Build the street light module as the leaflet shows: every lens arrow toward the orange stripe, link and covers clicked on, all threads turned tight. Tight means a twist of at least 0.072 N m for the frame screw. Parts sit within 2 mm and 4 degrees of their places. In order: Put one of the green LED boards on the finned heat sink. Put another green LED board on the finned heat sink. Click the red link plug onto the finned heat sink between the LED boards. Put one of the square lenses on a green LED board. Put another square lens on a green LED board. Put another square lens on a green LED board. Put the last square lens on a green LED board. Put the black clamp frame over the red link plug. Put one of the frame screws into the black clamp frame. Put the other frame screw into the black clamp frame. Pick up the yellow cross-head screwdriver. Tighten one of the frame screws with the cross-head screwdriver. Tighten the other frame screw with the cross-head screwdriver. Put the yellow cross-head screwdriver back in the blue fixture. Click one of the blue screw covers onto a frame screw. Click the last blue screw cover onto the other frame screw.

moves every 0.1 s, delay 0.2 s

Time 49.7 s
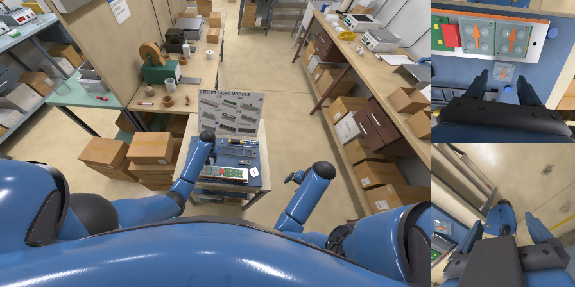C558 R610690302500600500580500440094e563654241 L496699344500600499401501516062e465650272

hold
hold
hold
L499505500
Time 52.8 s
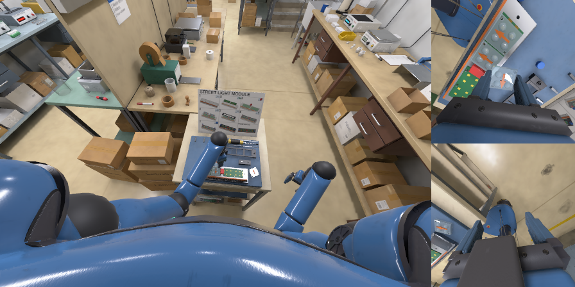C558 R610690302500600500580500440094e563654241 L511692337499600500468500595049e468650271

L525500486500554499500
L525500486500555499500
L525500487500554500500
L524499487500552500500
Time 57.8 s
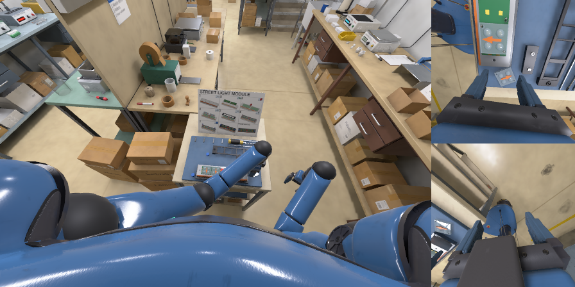C558 R610690302500600500580500440094e563654241 L557693327500600500510500599062e493639278

L509519502500478500500
L504522501500490500500
L501514500
L500504500
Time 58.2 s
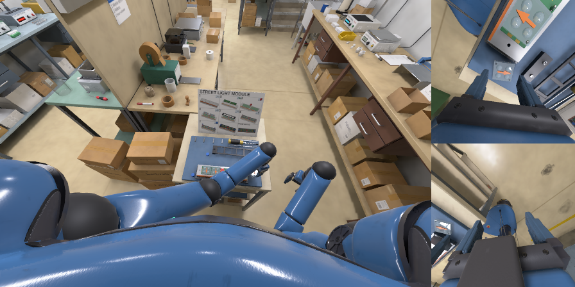C558 R610690302500600500580500440094e563654241 L563700328499600500465500594062e499635281

hold
hold
hold
L499505500
L499510500500499500500
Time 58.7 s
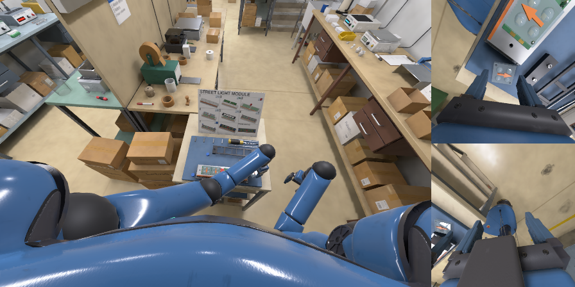C558 R610690302500600500580500440094e563654241 L563702328500600500464500593062e499634281

L499512500
L500511500
L499507500
hold
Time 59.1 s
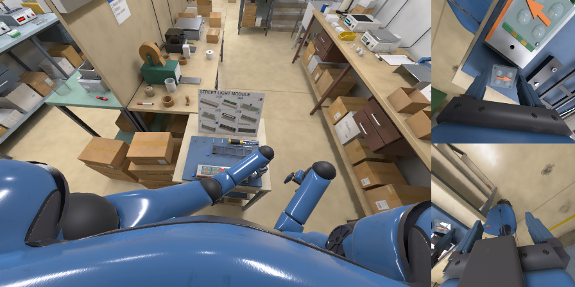C558 R610690302500600500580500440094e563654241 L563706328500600500463500593062e500634281

hold
L500500499500500500476
hold
hold
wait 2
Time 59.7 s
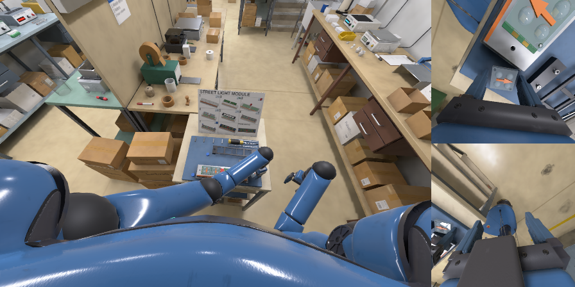C558 R610690302500600500580500440094e563654241 L563708328500600500463500593062e500634281

hold
hold
hold
L500489500
L500477500
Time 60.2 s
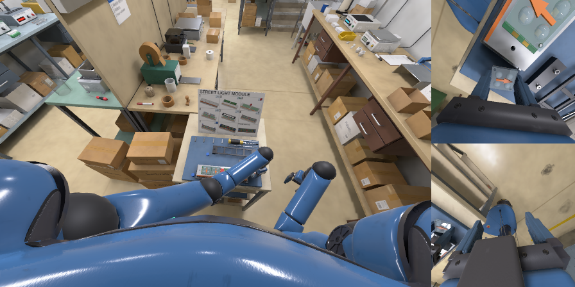C558 R610690302500600500580500440094e563654241 L563708328500600500463500593049e500634281

L498468500500496500500
L495464499500491500500
L491475499500484500500
L487490499500475500500
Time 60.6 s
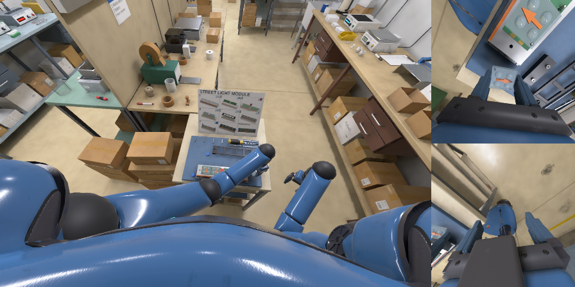C558 R610690302500600500580500440094e563654241 L563699328500600500461500592049e498635280

L483498498499465500500
L479500498499458500500
L475500498500452500500
L473500497500447500500
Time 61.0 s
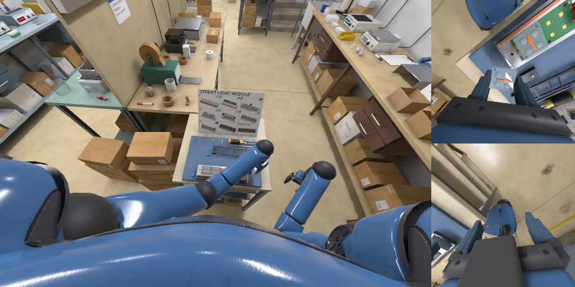C558 R610690302500600500580500440094e563654241 L557692327500600500430500571049e494639278

L473500496500446500500
L473500497500446500500
L473501497499445500500
L473501497499446500500
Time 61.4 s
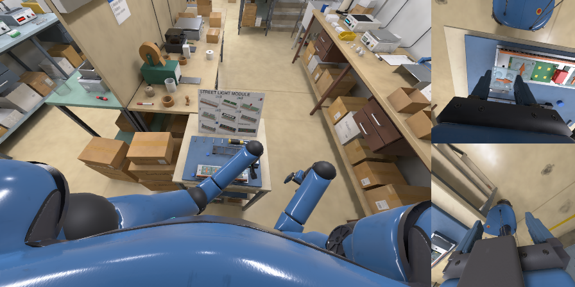C558 R610690302500600500580500440094e563654241 L546692326501600501400501501049e485644274

L473500497500447500500
L475500497500449500500
L478500498500456500500
L482500498500464500500
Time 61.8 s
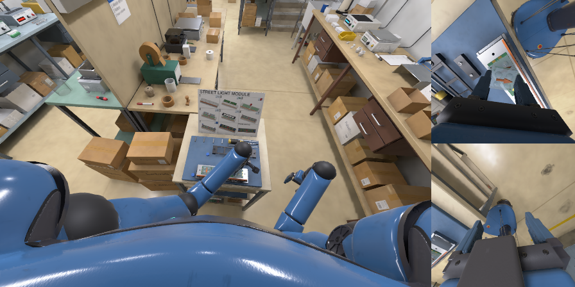C558 R610690302500600500580500440094e563654241 L534692325501600500432501426049e477648270

L487500498500473500500
L492500499500481500500
L495500500500489501500
hold
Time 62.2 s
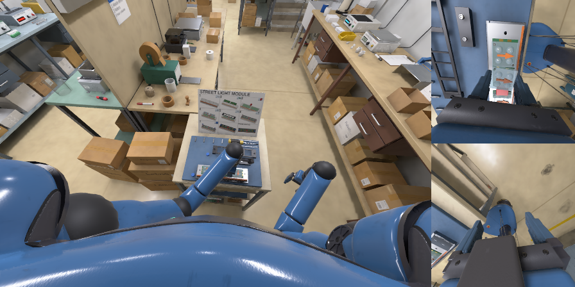C558 R610690302500600500580500440094e563654241 L526692324501600501482501402049e472650266

L500500500500499500500
hold
hold
hold
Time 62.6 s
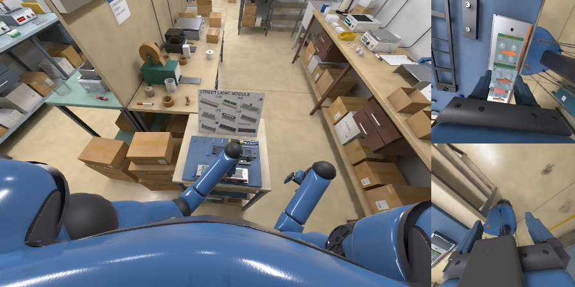C558 R610690302500600500580500440094e563654241 L524692323500600501493501400049e471650266

hold
L500500501499501500500
L500501501
L500503500
L500506500
L500508500
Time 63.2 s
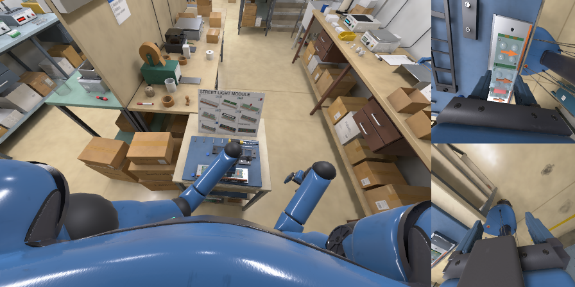C558 R610690302500600500580500440094e563654241 L524693324500600500492500400049e471650266

L500508500
L500506499
L500503500
L500501500
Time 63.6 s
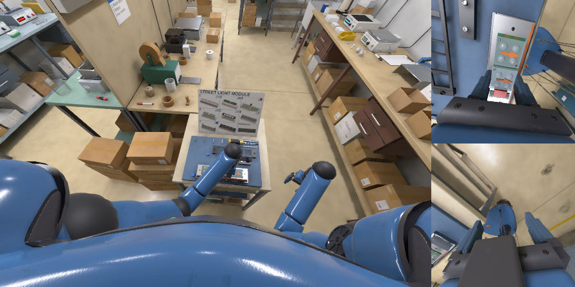C558 R610690302500600500580500440094e563654241 L524696324500600500492500400049e471650266

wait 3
L500500500500500500510
L500500500500500500508
hold
hold
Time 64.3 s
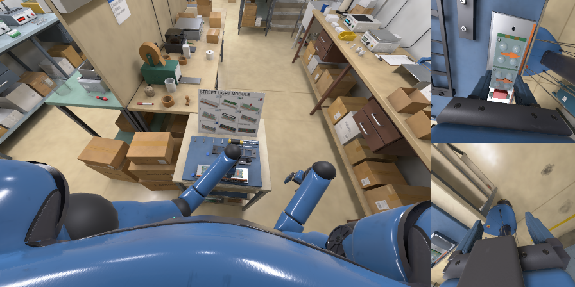C558 R610690302500600500580500440094e563654241 L525697324500600500492500400049e471650266

hold
hold
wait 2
L500492499
L500485501500500500513
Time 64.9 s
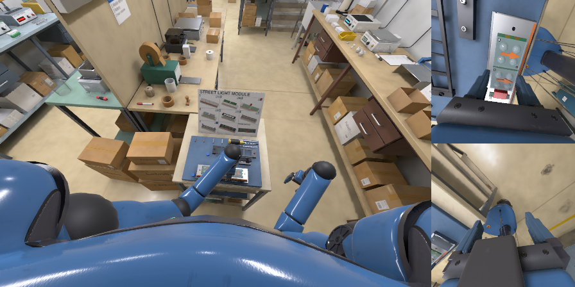C558 R610690302500600500580500440094e563654241 L525697324500600500492500400057e471650266

L503488508
L507494517500501500500
L514498532
L521500547
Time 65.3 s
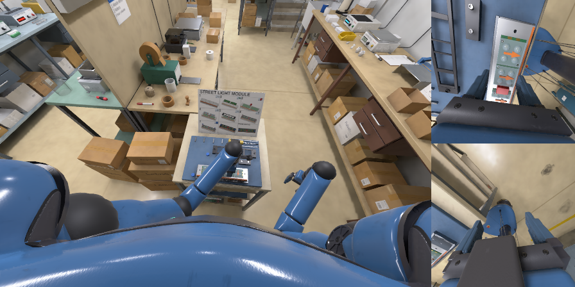C558 R610690302500600500580500440094e563654241 L525693326500600500492500400067e472650268

L524500556500501500500
L525500558
L522503551
L516508538501501499500
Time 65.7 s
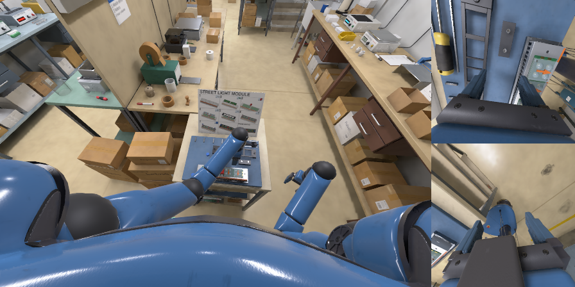C558 R610690302500600500580500440094e563654241 L534693347500600499490499400070e483642283

L509515522
L504518509
L501512502
hold
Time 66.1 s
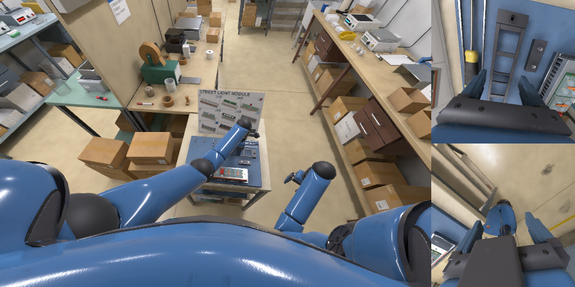C558 R610690302500600500580500440094e563654240 L540698362500600499489499401070e492628298

L500501500500500500500
hold
hold
hold
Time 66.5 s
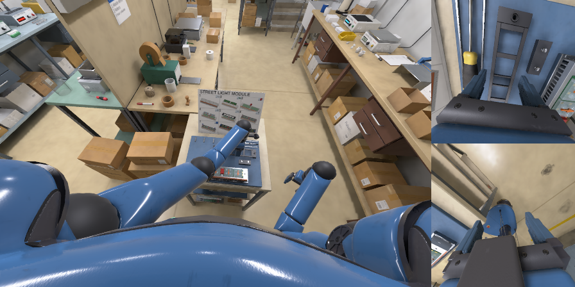C558 R610690302500600500580500440094e563654241 L540700362500600499489500401070e493627299

hold
L500504500
L501509500501500500500
L500513500
L500514500
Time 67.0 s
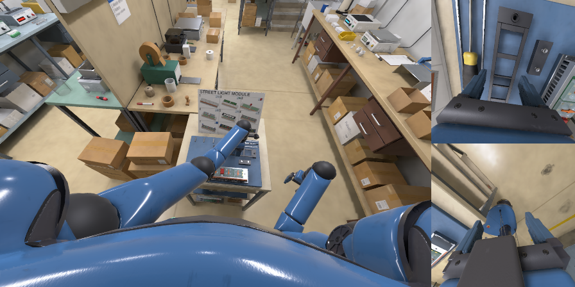C558 R610690302500600500580500440094e563654241 L540701362500600500489500401070e493626300

L500509500
L500503500
hold
hold
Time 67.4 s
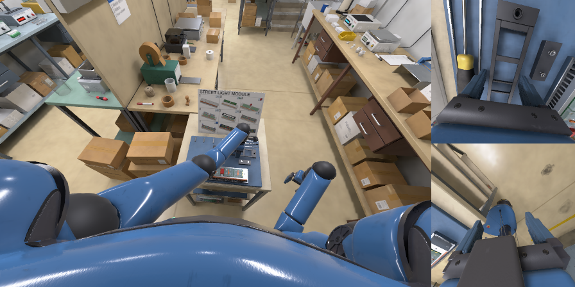C558 R610690302500600500580500440094e563654241 L540706362500600500489500401070e494625301

L500500500500500500476
hold
hold
hold
hold
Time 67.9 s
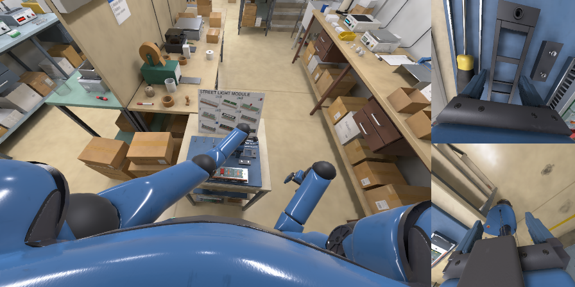C558 R610690302500600500580500440094e563654241 L541706362500600500489500401070e494625301

hold
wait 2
L498489496
L495478492
L491469485
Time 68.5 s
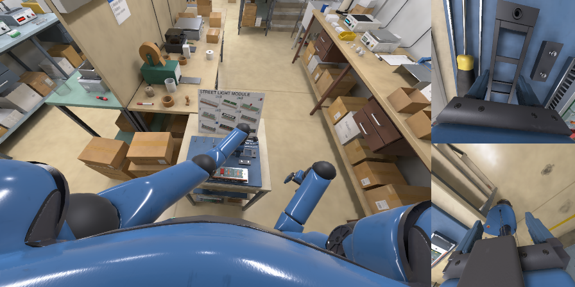C558 R610690302500600500580500440094e563654241 L540706362500600500489500401057e494625301

L487464478500499501500
L482474470
L477488463
L474497459499499500500
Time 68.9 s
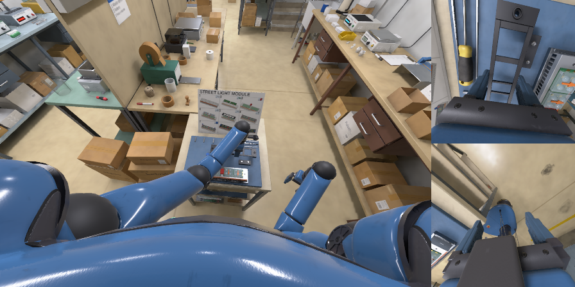C558 R610690302500600500580500440094e563654241 L537694356500600501490501401057e488635292

L474500459
L478500464
L482500471499499501500
L488500480
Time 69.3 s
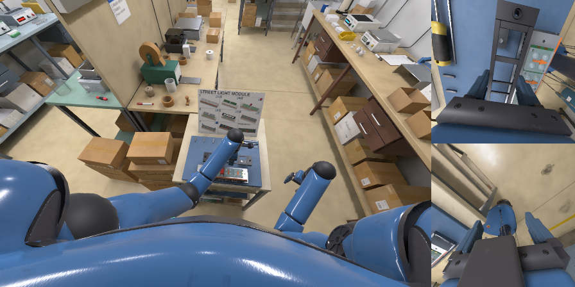C558 R610690302500600500580500440094e563654241 L526691339501600501491501400057e477646277

L493500488
L497500494500500500500
hold
L500500500
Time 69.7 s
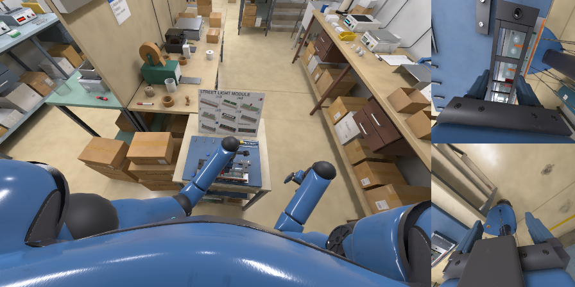C558 R610690302500600500580500440094e563654241 L521690330500600500492500400057e472649269

hold
hold
L499501492
L498502485500501501500
L498505487
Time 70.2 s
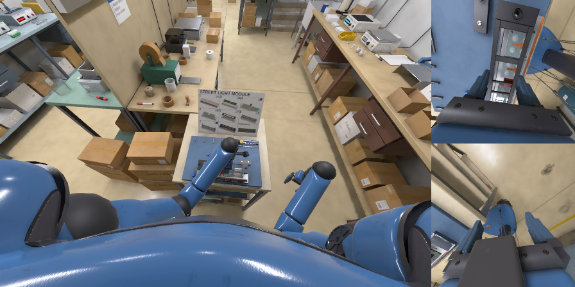C558 R610690302500600500580500440094e563654241 L521691329500600500492500400057e471650268

L500507494
L500509498
L500508500
L500507500
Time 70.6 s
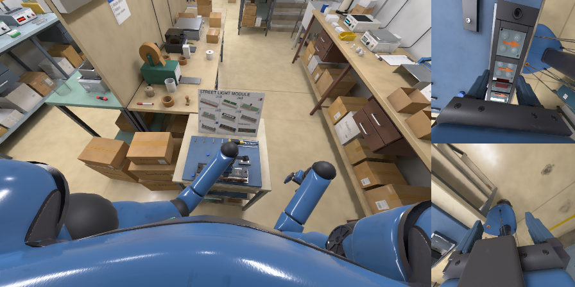C558 R610690302500600500580500440094e563654241 L520693324499600500491500400057e469651265

L499505500
hold
L499501500
L500501500
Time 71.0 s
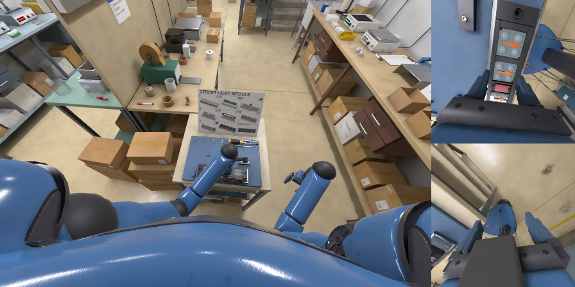C558 R610690302500600500580500440094e563654241 L520696324500600500491500400057e469651264

hold
hold
L500501500500500500511
hold
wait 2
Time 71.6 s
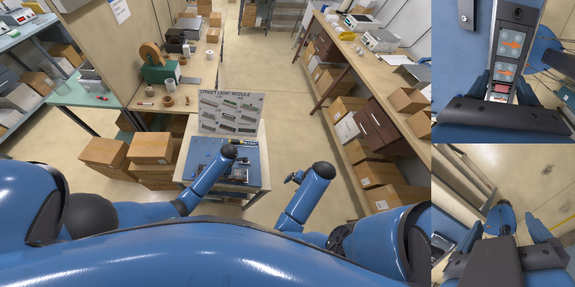C558 R610690302500600500580500440094e563654241 L520696324500600500491500400057e469651265

hold
hold
L500492499
L500485500500500500460
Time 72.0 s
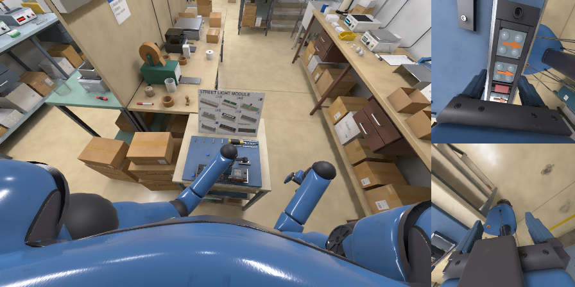C558 R610690302500600500580500440094e563654241 L520697324500600500491500400068e469651264

L500489500500500500460
L501495501500500500460
L506499505500502501500
L514500511500504500467
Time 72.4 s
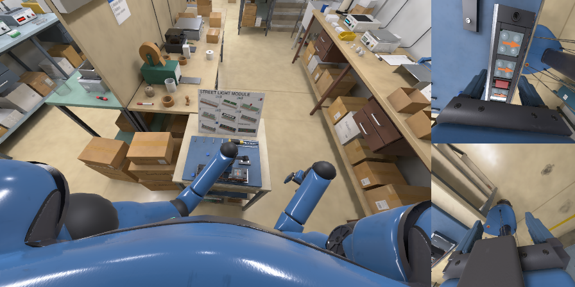C558 R610690302500600500580500440094e563654241 L520692324500600500491500400061e469651265

L528500521500508500500
L540500531500511500500
L544500534500513500500
L541501532500512500500
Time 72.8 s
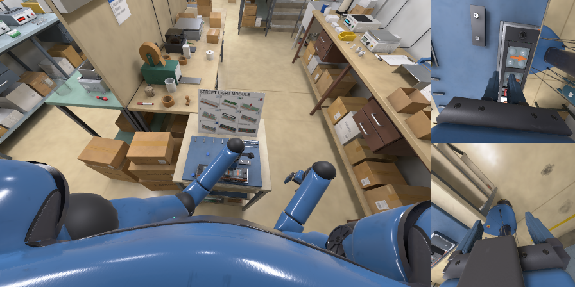C558 R610690302500600500580500440094e563654241 L530692332500600500482500402021e475648271

L530510523500508500500
L517518513500505499500
L507515505
L501507501501501499500
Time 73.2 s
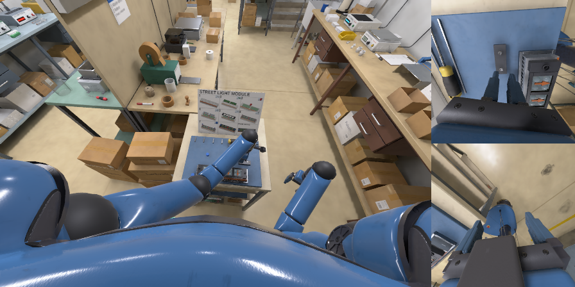C558 R609690302500600500580500440094e562654240 L544696343499600499468499405021e489638285

L499503500
hold
hold
hold
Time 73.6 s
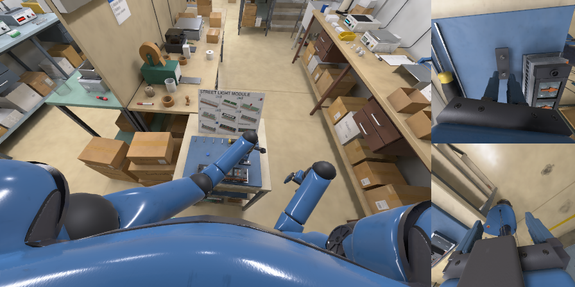C558 R610690302500600500580500440094e563654241 L546699345500600500466500406021e491636287

hold
hold
L501506499
L501511498
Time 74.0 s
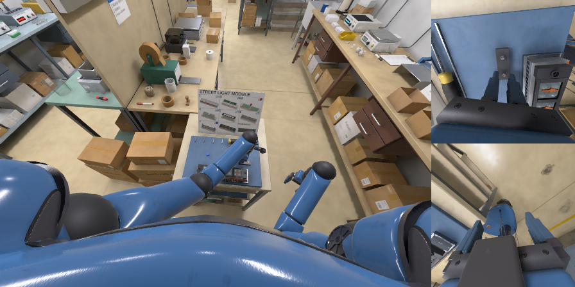C558 R610690302500600500580500440094e563654241 L545699345500600500466500406021e491636286

L501508498
hold
hold
L500500500500500500479
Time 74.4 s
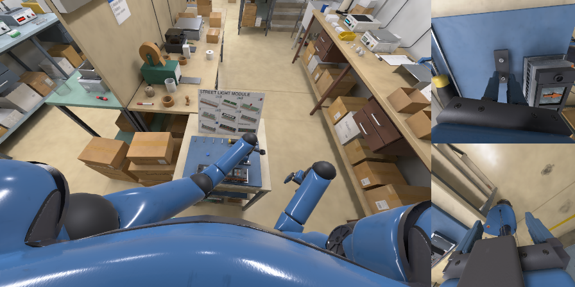C558 R610690302500600500580500440094e563654241 L546702344500600500466500406021e491636286

hold
hold
hold
hold
hold
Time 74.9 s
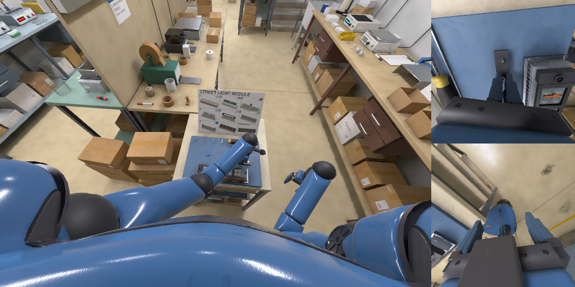C558 R610690302500600500580500440094e563654241 L546702344500600500466500406008e491636286

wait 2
L500489500
L500477499500499500500
L500467497500497500500
L500464494499495500500
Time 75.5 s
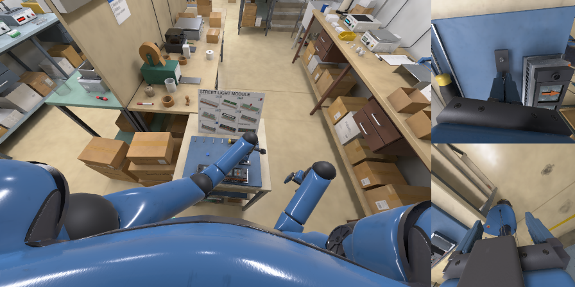C558 R610690302500600500580500440094e563654241 L546699344500600500466500406007e491636286

L500475490499491500500
L501489485500486500500
L501497478500480501500
L501499474499476501500
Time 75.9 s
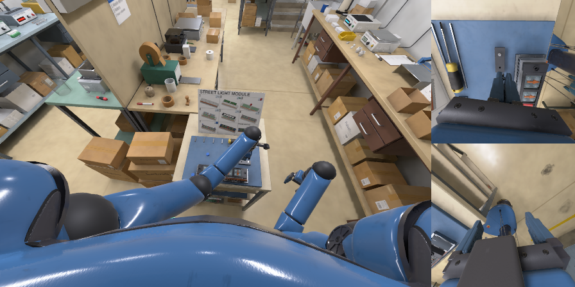C558 R610690302500600500580500440094e563654241 L546687341500600500477500403007e490637285

L502500472500474500500
L502500473500475500500
L501501477500479500500
L501500482500483500500
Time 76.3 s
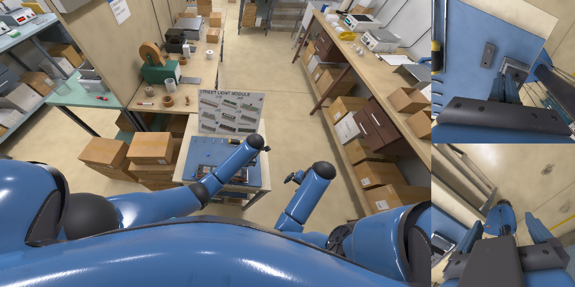C558 R610690302500600500580500440094e563654241 L547686329500600500514500401007e488641278

L501500488500489500500
L500501493499494500500
L500500497499497500500
hold
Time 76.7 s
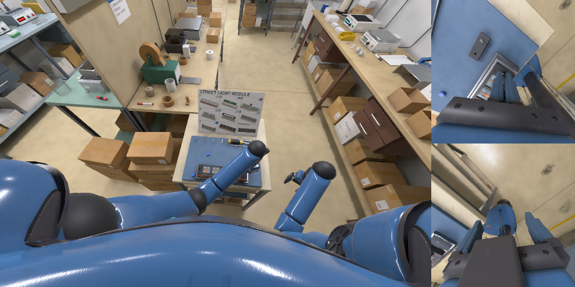C558 R610690302500600500580500440094e563654241 L548687322500600500535500406007e487644274

hold
L500500500
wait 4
L500500501
L500502501
L499503500
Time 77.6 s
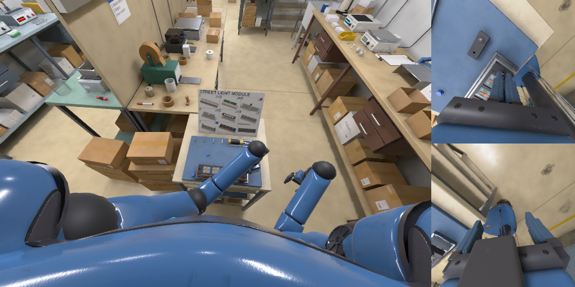C558 R610690302500600500580500440094e563654241 L548687322500600500537500407007e487644273

L499505499
L500507500
L500506500
L500503500
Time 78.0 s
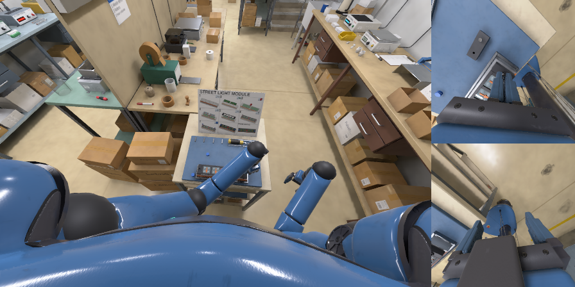C558 R610690302500600500580500440094e563654241 L547689322500600500537500407007e486644273

hold
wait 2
L500500500
L501501500
L501502501
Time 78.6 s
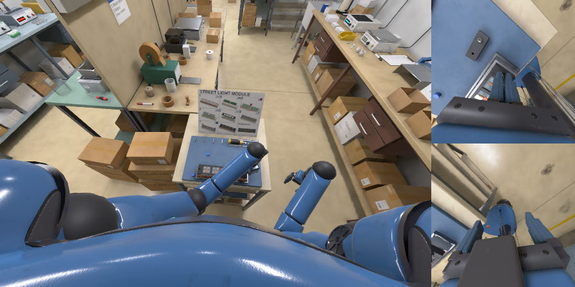C558 R610690302500600500580500440094e563654241 L548690322500600500537500407007e486644273

L501502501
hold
hold
L499500500
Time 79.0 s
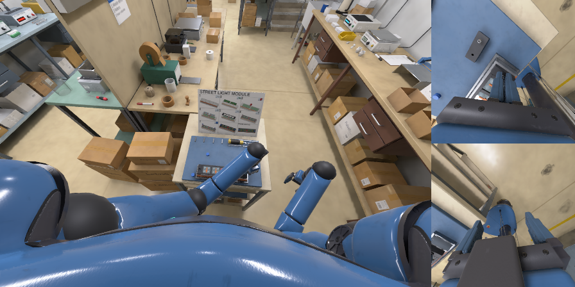C558 R610690302500600500580500440094e563654241 L548691323500600500537500407007e486644273

L499501499
hold
hold
L500500500
hold
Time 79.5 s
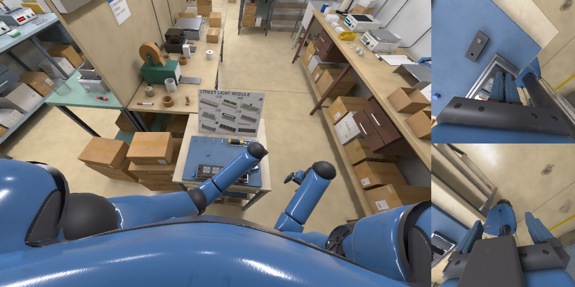C558 R610690302500600500580500440094e563654241 L548691322500600500537500407007e486644273

hold
L500503500
L500505500
L500504500
L499502501501504499500
L499502501501524500500
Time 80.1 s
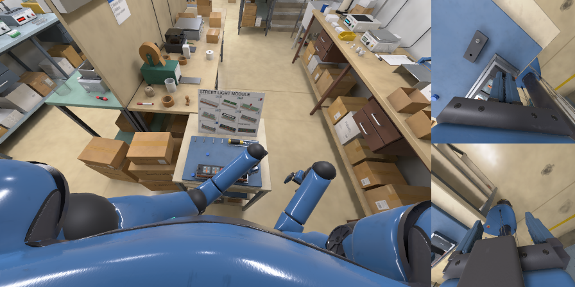C558 R610690302500600500580500440094e563654241 L548693322500600499537500407008e486644273

L500502500500546500500
L500502501500556501500
L500502501500558500500
L500502501500558500500
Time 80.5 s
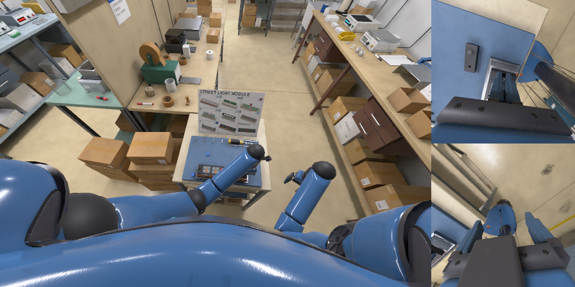C558 R610690302500600500580500440094e563654241 L548693322500600500491500400008e486644273

L500502501501558500500
L500502501501558500500
L500502502500558500500
L500502502500558500500
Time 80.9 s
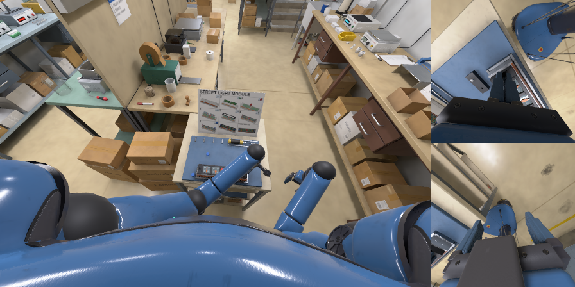C558 R610690302500600500580500440094e563654241 L548693322500600500417500444008e486644273

L500502502501558500500
L501502502501558500500
L501502502501558500500
L501502502501558500500
